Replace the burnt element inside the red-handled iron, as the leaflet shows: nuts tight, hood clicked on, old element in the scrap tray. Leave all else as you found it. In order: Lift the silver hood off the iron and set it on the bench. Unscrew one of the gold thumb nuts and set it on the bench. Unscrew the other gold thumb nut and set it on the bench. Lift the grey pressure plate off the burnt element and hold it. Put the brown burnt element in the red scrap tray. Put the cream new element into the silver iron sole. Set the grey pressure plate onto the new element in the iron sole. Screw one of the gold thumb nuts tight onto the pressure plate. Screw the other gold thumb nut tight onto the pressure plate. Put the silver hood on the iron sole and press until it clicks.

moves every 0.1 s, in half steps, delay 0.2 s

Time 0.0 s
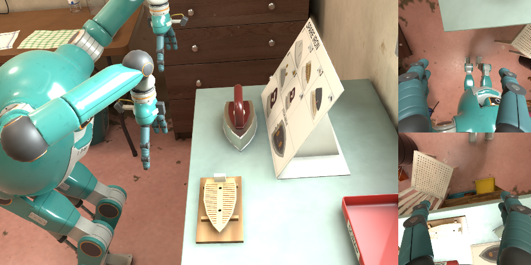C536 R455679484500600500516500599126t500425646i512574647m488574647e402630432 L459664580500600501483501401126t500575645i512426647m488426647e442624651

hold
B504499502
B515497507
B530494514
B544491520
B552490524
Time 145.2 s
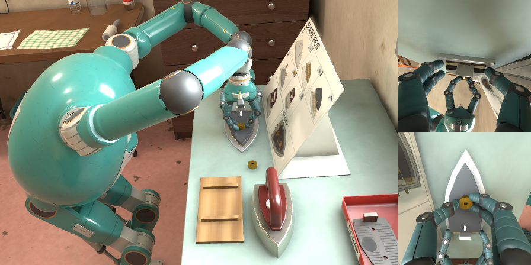C536 R515696525500600499400500510015t500483645i512516646m488516646e481626459 L515701550490560421599508494076t500547645i512454647m488454647e477658658

R498500499500618500500
R498500499500616500500
R499500502500616500500e485470518
R499500502500608500500t500510497i500493498m500494498
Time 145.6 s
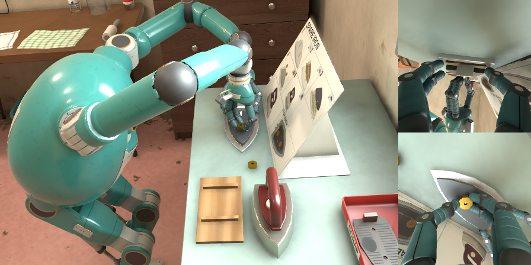C536 R514696524500600500453500589015t500483645i512516646m488515646e477620462 L515701550490560421599508494076t500547645i512454647m488454647e477658658

R499500502500572500500t500503499i500498499m500498499
R502500501500530500500t500499500i500501500m500501500
R502500501t500498500i500502500m500502500
Ri500502500m500502500 Li500501501
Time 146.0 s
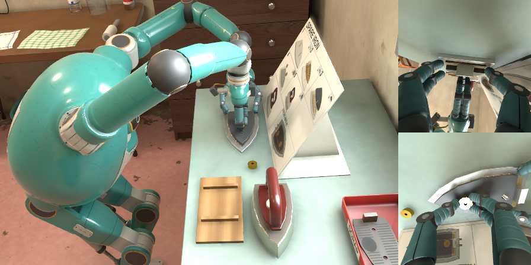C536 R514696524500600500514500599016t500483645i512516646m488516646e475616464 L514701550490560421600508494076t500547645i512454647m488454647e477658658

Ri500502500
Rt500500499
R502500501500496500500t500500499 Li500501500
R502496501500476500500
R502490501499450502500
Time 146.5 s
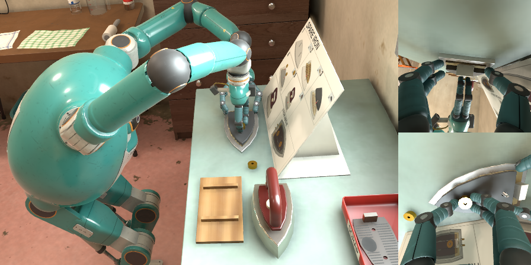C536 R514696524500600500517500599021t500480645i512519646m488518646e475615464 L514701550490560421599508494076t500547645i512454647m488454647e477658658

R503492499499422502500e515530480
R504498499500398500500e519538477
R504502499500390500500
R502502501500386500500t500499500i500501500m500501500
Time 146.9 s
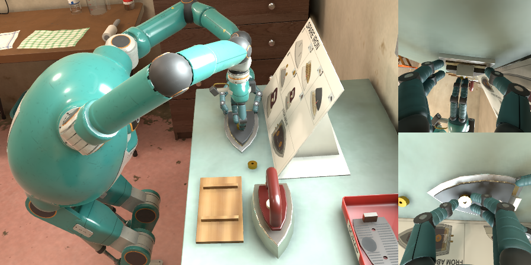C536 R514695524500600500472500596021t500480645i512519646m488518646e478621461 L514701550490560421599508494076t500547645i512454647m488454647e477658658

R502502501500386500500t500499501m500502501
R502502501500386500500
R504502501500386500500t500499501e508518494
R504502501500386500500i500501500
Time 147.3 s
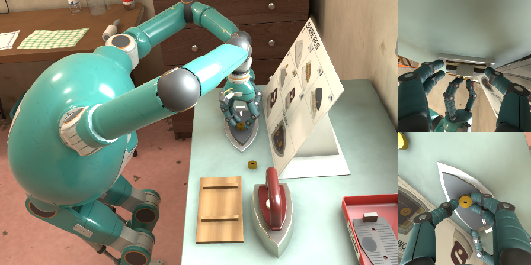C536 R514695525500600500409500542023t500479645i512520646m488519646e481627458 L514701550491560421600508494076t500547645i512454647m488454647e477658658

R501500503498386499500
R499502502498386499500
R499502502499386502500
R502502501499386502500e506516496
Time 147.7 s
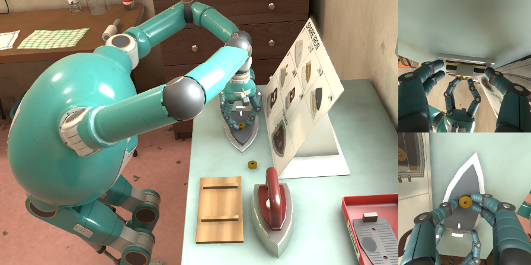C536 R514695525501600499409500459024t500479646i512520646m488520647e483631457 L514701550491560421600508494076t500547645i512454647m488454647e477658658

R502500501500386500500
R500500500500388500500
R500502500500388500500
R500502500500386500500e506518496
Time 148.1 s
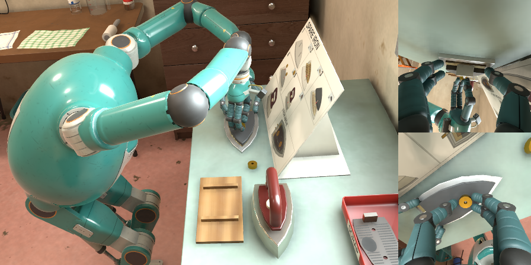C536 R514695525501600500462500408024t500479646i512521646m488520647e484634456 L514701550491560421600508494076t500547645i512454647m488454647e477658658

R501502498500384500500
R501500498500386500500
R501502498500388500500e501504498
R502502501500386500500
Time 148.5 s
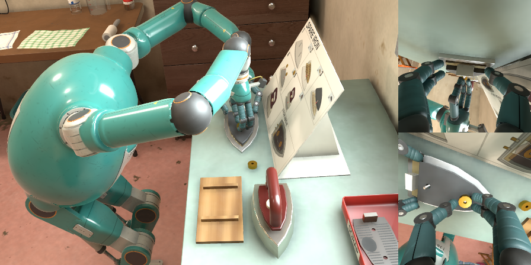C536 R514695525501600500545500411024t500479646i512521646m488520647e485639455 L514701550491560421600508494076t500547645i512454647m488454647e477658658

R502500501500386500500
R501502498497386501500e504512499
R501502498498384499500
R503504499500384500500 Li500502500
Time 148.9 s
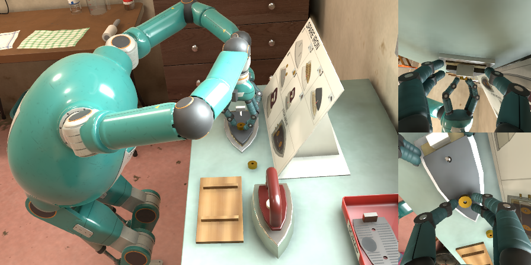C536 R514695525500600501599500485024t500479646i512521646m488520647e486642455 L514701550491560421600508494076t500547645i512454647m488454647e477658658

R503508499499388502500
R503508499499394502500t500505500i500497500m500495500e504516499
R502506501500436500500i500496500e502506501
R503504499500480500500t500505500i500496500m500495500
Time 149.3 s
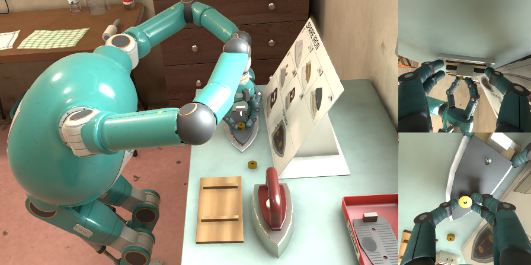C536 R514696525500600500577500564024t500479646i512520646m488520647e487646454 L514701550491560421600508494076t500547645i512454647m488454647e477658658

R503504499500504500500t500500499i500496501m500499500
R502504501500516500500t500502499i500499500m500498499
R502502501500554500500t500508497i500496498m500494497 Li500501500
R502502501500594500500t500513496i500493497m500490497e496484501
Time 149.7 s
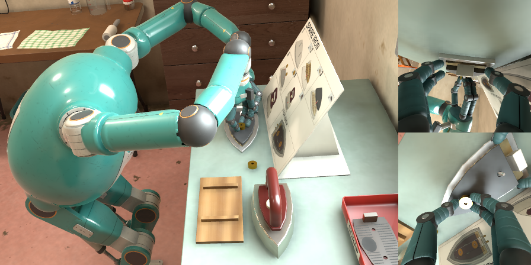C536 R514696524500600501565500576019t500481646i512518647m488517647e487646454 L514701550491560421600508494076t500547645i512454646m488454647e477658658

R501502503500612500500t500516494i500491496m500488496
R501500503500614500500t500510496i500494498m500493498
R503500503500616500500t500511496i500493498m500492498e495482502
R504500501500616500500t500509497i500494498m500493498
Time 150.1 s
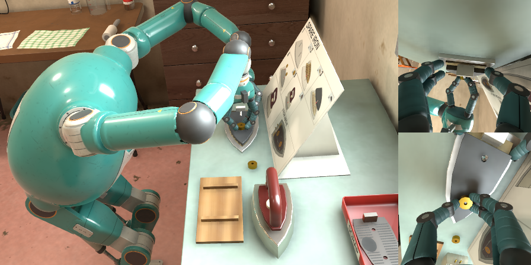C536 R514696525500600500596500527015t500483645i512516646m488515646e487644454 L514701550491560421600508494076t500547645i512454646m488454647e477658658

R504500501501616498500t500510496m500492497
R504500501503618499500t500512495i500493497e493480502
R504500501502618501500t500511496i500494498
R504500501500618500500t500512495i500493497m500491497
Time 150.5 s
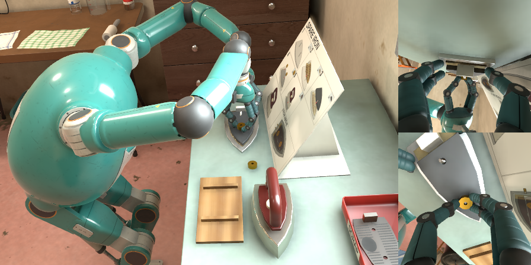C536 R514696525501600500577500436015t500483645i512516646m488515647e485639455 L514701550491560421600508495076t500547645i512454646m488454647e477658658

R504502499500616500500e495482507
R504500499500616500500
R503500499500618500500i500492497e492476506
R503500499500616500500t500514495i500491497m500490497 Li500501501
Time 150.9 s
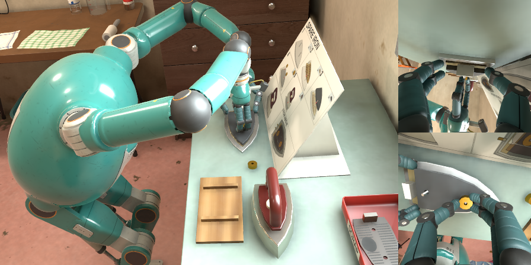C536 R514696525500600500499500400015t500483645i512516646m488515646e484635456 L514701550491560421600508495076t500547645i512454646m488454647e477658658

R503500499500616500500
R503500499500616500500
R501500498500616500500m500490496e489474507 Lt500499501
R501500498500616500500
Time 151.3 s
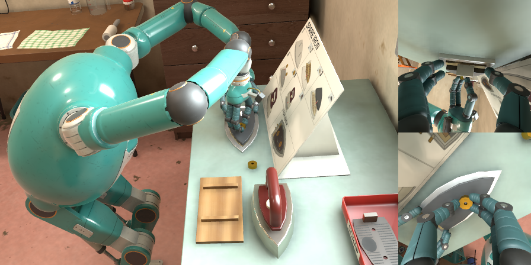C536 R514696525500600500423500436015t500484645i512516646m488515647e483631457 L514701550491560421600508494076t500547645i512454647m488454647e477658658

R501500498500616500500 Li500501500
R501500498500616500500
R501500498500616500500e489476509
R500500500500616500500
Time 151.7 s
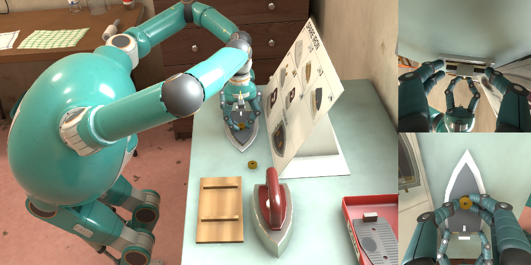C536 R515696525500600499400500508015t500484646i512516646m488515646e481627459 L515701550491560421600508494076t500547646i512454647m488454647e477658658

R498500499502618501500e485470512 Lt500500499
R498500499502618501500
R499500502500616500500
R499500502500608500500t500510496i500493498m500492498
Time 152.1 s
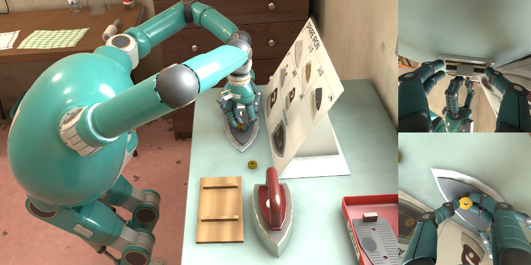C536 R514697524500600500451500587015t500484646i512516646m488515646e478620461 L515701550491560421600508494076t500547646i512454647m488454647e477658658

R499500502500572500500t500504499i500498499m500497499 L497518501i500501500
R501500503500530500500t500499500i500501500m500501500 Lt500500501
Rt500498500i500502500m500502500
Rt500497500i500504500m500504500
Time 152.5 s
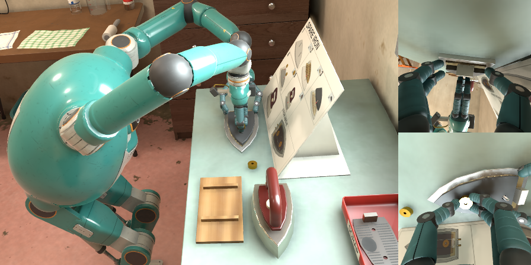C536 R514697524500600500513500599016t500483646i512516646m488516647e476617463 L514701550490560421599508494076t500547645i512454646m488454647e477658658

R500502500502500501500
Rt500499499i500501500
R503500499
R503500499500496500500t500499500m500501500
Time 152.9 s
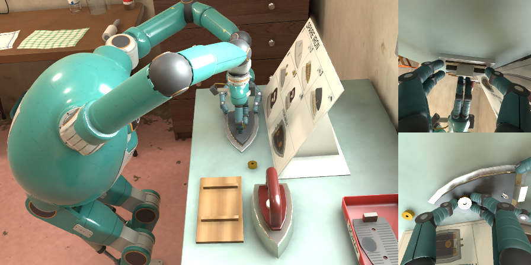C536 R514697525500600500515500599023t500479646i512520646m488519647e476617463 L514701550491560421600508494076t500547645i512454646m488454647e477658658

R503496499500476500500t500499500i500501500
R503492499500452500500
R504494501498422499500
R502498501498398499500e511518493
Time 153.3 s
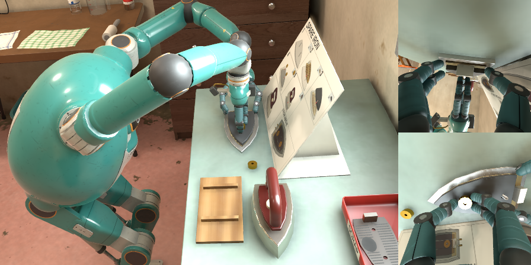C536 R514696524500600501502499600024t500479646i512519646m488520647e477618462 L514701550491560421600508494076t500547645i512454646m488454647e477658658

R503502499499390502500 Lt500499501
R504502499499388502500
R504502501500388500500
R502500501500386500500e509520493
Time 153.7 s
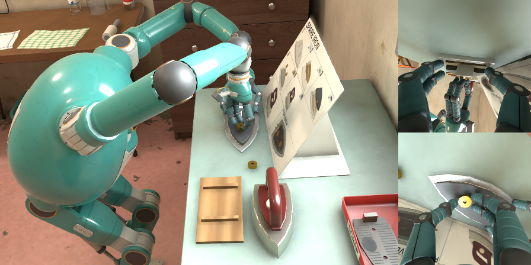C536 R514695525500600500441500581025t500478645i512520646m488520647e479622460 L514701550491560421600508494076t500547646i512454646m488454647e477658658

R502500501500384500500 Li500502501
R501502503500386500500
R501502503500386500500e508518494
R500502500500386500500 Lt500500499
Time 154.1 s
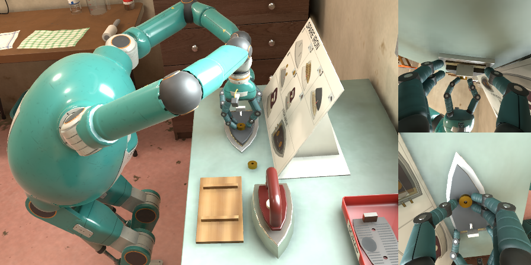C536 R514695525500600500400500509025t500478645i512520646m488520647e481627458 L515701550491560421600508495076t500547646i512454646m488454647e477658658

R502500501500388500500
R500502500500386500500
R501502503500386500500e506516496
R500502500500386500500 Lt500500501i500502500
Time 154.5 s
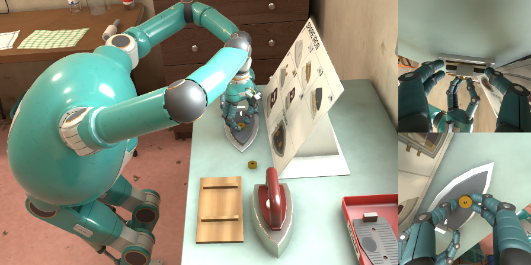C536 R514695525500600500436500424025t500478645i512520646m488520647e483633456 L514701550490560421599508494076t500547645i512454647m488454647e477658658

R500500500500386500500
R500502500500386500500
R500500500500386500500e504512499
R501500498498386499500
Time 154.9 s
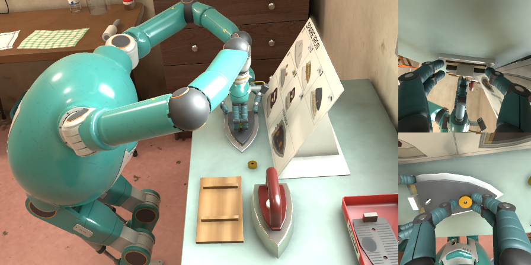C536 R514695525500600500505500400025t500478645i512520646m488520647e484636456 L514701550490560421599508494076t500547645i512454647m488454647e477658658

R501500498500388500500
R503502499499386502500
R503502499500384500500e505516498 Li500501500
R502502501500384500500
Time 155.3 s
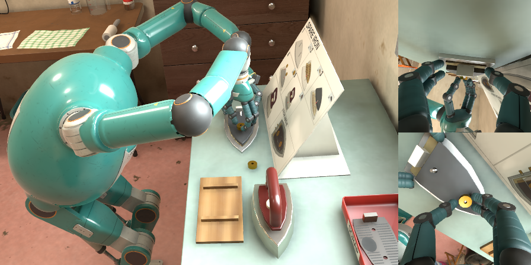C536 R514695525500600500578500438025t500478645i512520646m488520647e485640455 L514701550491560421600508494076t500547645i512454647m488454647e477658658

R501502498500388500500
R503504499500386500500
R503508499500386500500e504516499
R503510499499394502500t500504500i500497500m500495500e504512501
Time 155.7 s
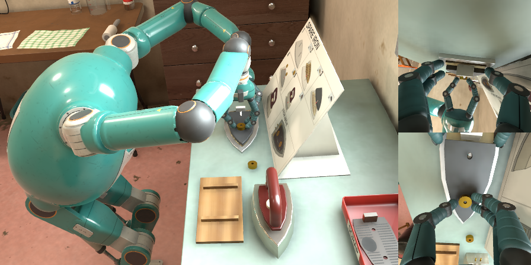C536 R514695525500600501598500519025t500478645i512520646m488520647e487644454 L514701550491560421600508494076t500547645i512454647m488454647e477658658

R503508499498438499500t500505500i500496500
R502504501500482500500t500505500m500495500
R502500501500502500500t500499500i500496501m500499500
R502502501500514500500i500496500
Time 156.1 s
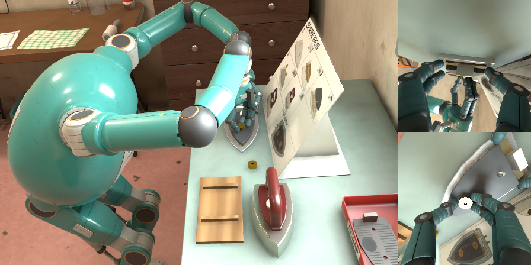C536 R514697524500600500562500578020t500481646i512518646m488517647e488647454 L514701550491560421600508494076t500547646i512454647m488454647e477658658

R502502501500554500500t500505498i500499499m500496498
R500502500500594500500t500511496i500496498m500492497
R500500500500612500500t500516495i500493497m500488496e496484501
R501500503500616500500t500514495i500491497
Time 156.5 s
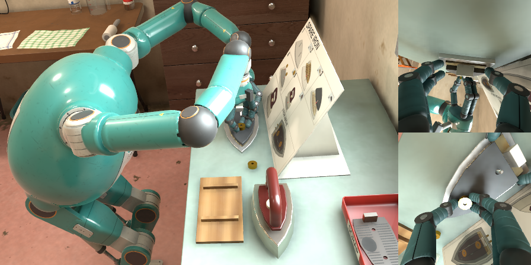C536 R514697525500600500582500558018t500481645i512516646m488516647e487646454 L514701550491560421600508494076t500547646i512454647m488454647e477658658

R501500503500616500500e494480500
R504500501502618501500m500489496 Lt500499500
R504500501502616501500
R504500501500616500500e494480504
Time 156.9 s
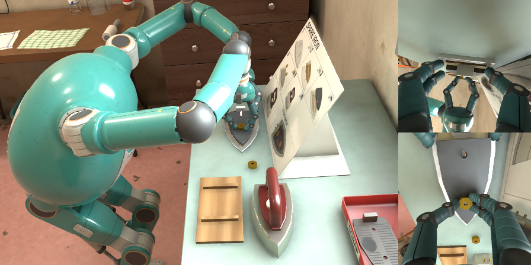C536 R514697525500600500599500486015t500483645i512516646m488515646e487643455 L514701550491560421600508494076t500547646i512454647m488454647e477658658

R504500501500616500500
R504500501500618500500
R504500501500618500500e494480504
R502500501500616500500
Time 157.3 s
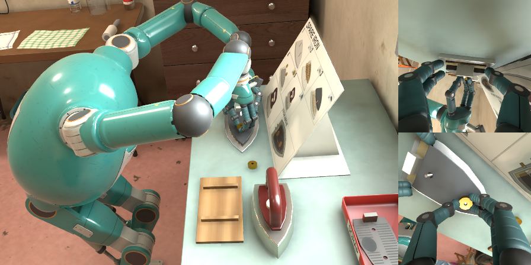C536 R514697525500600500544500410015t500483645i512515646m488515646e485639455 L515701550491560421600508494076t500547645i512454646m488454647e477658658

R502500501500616500500
R503500499500618500500e492478506
R503500499500616500500
R503500499500616500500
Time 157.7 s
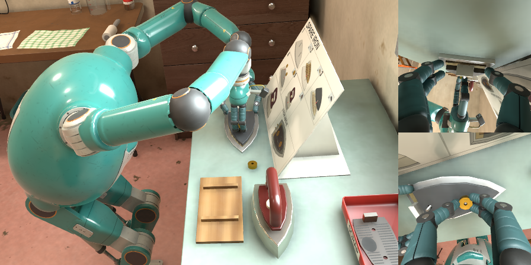C536 R514697525500600500468500405015t500483645i512515646m488515646e484635456 L515701550491560421600508494076t500547645i512454646m488454647e477658658

R503500499500616500500e492478506
R503500499500616500500
R500500500500618500500
R500500500500616500500e489476507
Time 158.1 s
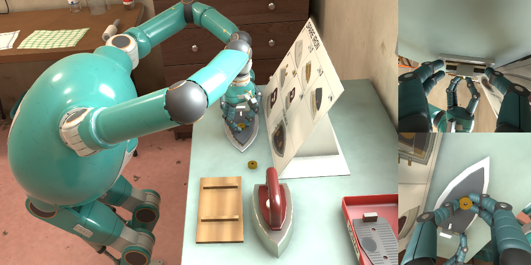C536 R514697525500600500407500462015t500483645i512515646m488515646e483631457 L515701550491560421600508494076t500547645i512454646m488454647e477658658

R500500500500616500500 Lt500500501
R500500500500616500500
R500500500500616500500e488474511
R500500500500616500500
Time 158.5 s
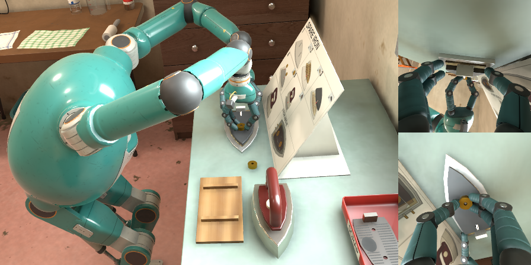C536 R514697525500600499418500557015t500483645i512515646m488515646e480625459 L515701550491560421600508494076t500547645i512454646m488454647e477658658

R500500500500616500500
R500500500502608501500t500510496i500493497m500492497e487474513
R499500502500572500500t500503499i500498499m500497499
R501500503500530500500t500499500i500501500m500501500
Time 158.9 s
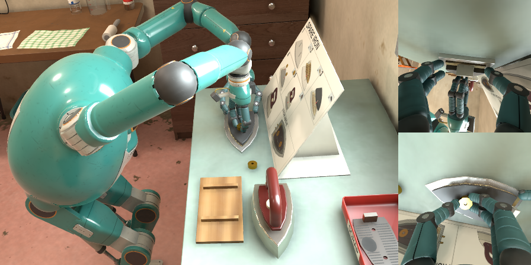C536 R514697524500600500490500599015t500483645i512515646m488515646e477619462 L515701550491560421600508494076t500547646i512454646m488454647e477658658

R502500501500508500500t500498500i500502500m500502500
Rt500498500i500504500m500504500 Li500502501
Rm500503500
hold
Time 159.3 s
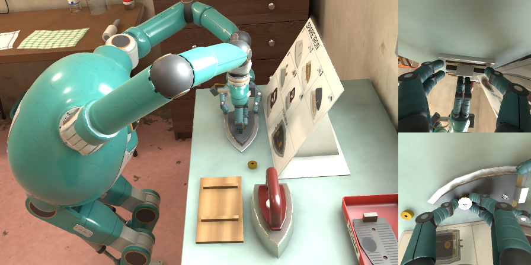C536 R514697524500600500513500599019t500480646i512517646m488517647e477618463 L514701550491560421600508494076t500547646i512454646m488454647e477658658

R503500499500496500500
R503492499500476500500m500501500
R503484499500452500500m500501500
R502488501500422500500t500499500m500501500 Li500502500
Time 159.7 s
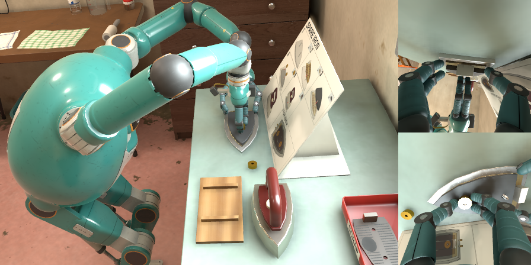C536 R514697524500600500512500599022t500480646i512519646m488519647e477618463 L514701550490560421600508494076t500547646i512454647m488454647e477658658

R502498501499398502500i500501501
R504502499499388502500 Lt500500499
R504502499500388500500 Li500501500
R502500501500386500500e509520493
